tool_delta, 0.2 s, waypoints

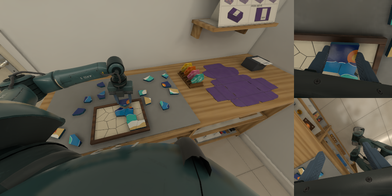R 418 148 74, 0 100 -1, -6 -1 -100, 80. L -124 422 358, 0 100 1, 100 0 7, 55. Base. Head 19 48. Camera 485, 0 74 67, 100 0 0

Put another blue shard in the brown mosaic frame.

R499500501 L496503503500500500492 B500500500 E500500
